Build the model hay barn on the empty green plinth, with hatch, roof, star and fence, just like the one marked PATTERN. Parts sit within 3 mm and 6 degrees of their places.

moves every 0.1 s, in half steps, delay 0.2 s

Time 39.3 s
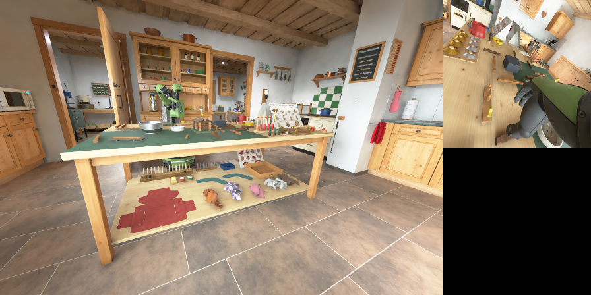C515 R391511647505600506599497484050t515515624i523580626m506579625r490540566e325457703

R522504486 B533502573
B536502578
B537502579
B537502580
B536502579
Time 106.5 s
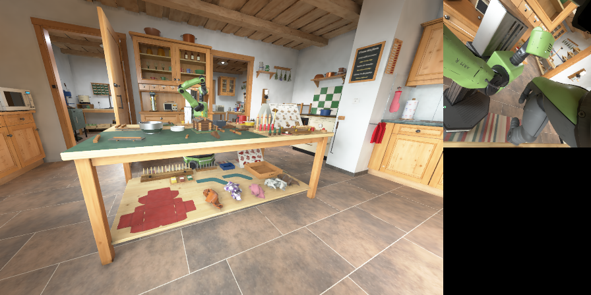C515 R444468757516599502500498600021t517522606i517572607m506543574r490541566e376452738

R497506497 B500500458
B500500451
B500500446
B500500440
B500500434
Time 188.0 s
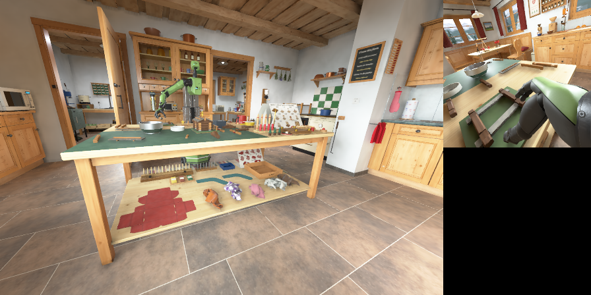C515 R326532686550572452433498426071t515506625i524592626m507591625r490540566e310464787

R470492460506534516500t500503500i500496500m500495500
R475496469507534514500t500499500i500501500m500499500
R478500475509534513500t500504500i500499500m500497500
R483502479511534514500t500502500i500498500
R488504484514534513500t500503500
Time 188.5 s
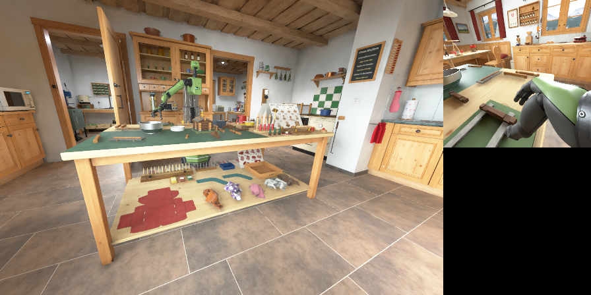C515 R318531679527578444416490446054t515513625i524582626m507581625r490540566e316468783

R495506487516532509500t500500499
R501508492516530507500
R510508493519530506500t500499500
R517508497522530505500
R529506500525528503500
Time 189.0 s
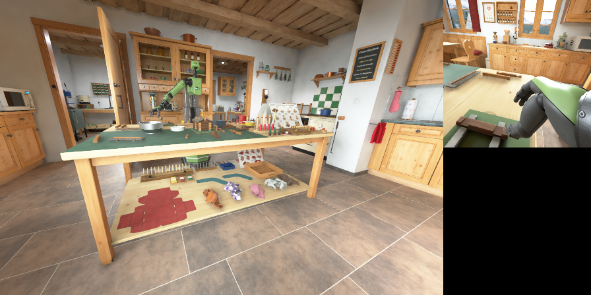C515 R313530677504587451405488471050t515515624i524580626m507580625r490540566e326472775

R534504502525526503500
R540500503527526499500
R545498503528524497500
R551492503528522495500
R555490505528520495500
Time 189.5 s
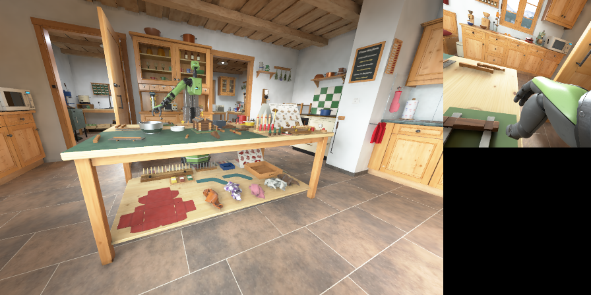C515 R317527682493595471401491493051t515514624i524580626m507580625r490540566e336472768

R554486502527516494500
R551488499525514494500
R542492490518510495500
R532498483512506497500
R521504479
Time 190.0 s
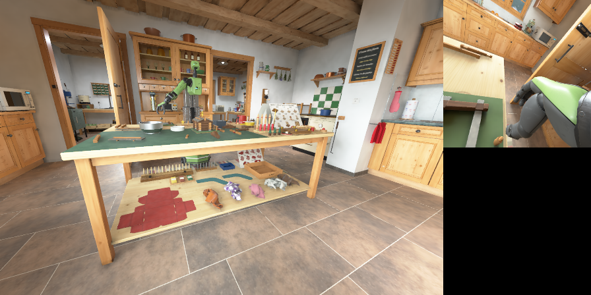C515 R328521691496600497400497509051t515514624i524580626m507580625r490540566e347469760

hold
hold
hold
B503500495
B512500480
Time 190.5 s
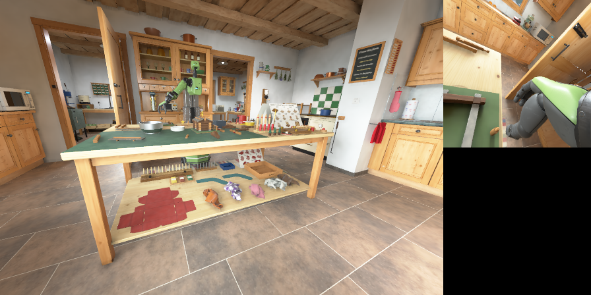C515 R329520692497600500401497511051t515514624i524580626m507580625r490540566e348469760

B522499462
R511512470 B530499449
R509512469 B531499449
B525499458
B514500475
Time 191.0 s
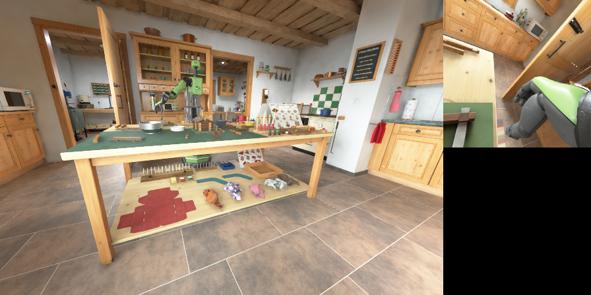C515 R314520692497600501403497523051t515514624i524580626m507580625r490540566e341469757

R507506475 B506500497
B505500516
R510508472 B510500530
R515510467 B516501543
B522501557
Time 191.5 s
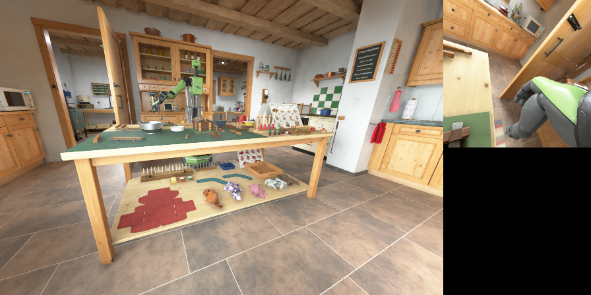C515 R312520691498600501403498525051t515514624i524580626m507580625r490540566e340469755

R517510468 B526502565
B528502568
B529502573
B530502575
R516508474 B530502578
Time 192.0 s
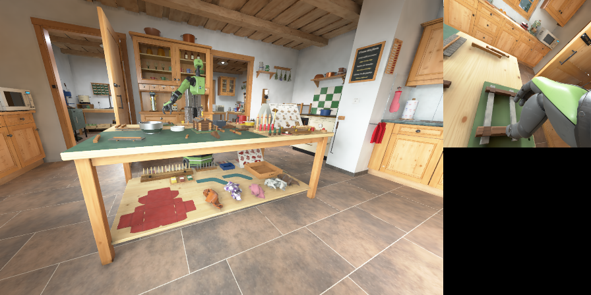C515 R358520664498600500400498503051t515514624i524580626m507580625r490540566e367469735

B530502578
B529502574
B526502567
B523501559
R518508480 B519501549
